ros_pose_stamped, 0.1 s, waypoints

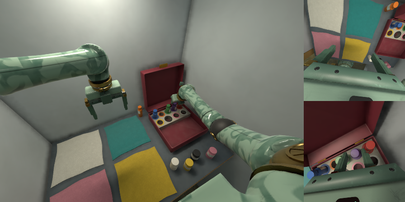R 612 -469 122, 52 -11 -85, -21 -98 0, 42. L 475 -27 355, 0 0 -100, 0 -100 0, 110. Camera 110 -36 697, 68 -32 -66, -43 -90 0
right_pose: {position: {x: 0.6123, y: -0.4687, z: 0.1220}, orientation: {x: 0.955, y: -0.104, z: 0.276, w: 0.028}}
right_gripper: {position: 0.0418}
left_pose: {position: {x: 0.4746, y: -0.0274, z: 0.3546}, orientation: {x: -1.000, y: 0.000, z: 0.001, w: 0.000}}
left_gripper: {position: 0.1100}

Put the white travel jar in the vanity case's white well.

right_pose: {position: {x: 0.6005, y: -0.4619, z: 0.1367}, orientation: {x: 0.955, y: -0.104, z: 0.275, w: 0.027}}
left_pose: {position: {x: 0.4745, y: -0.0273, z: 0.3546}, orientation: {x: -1.000, y: 0.000, z: 0.000, w: 0.000}}
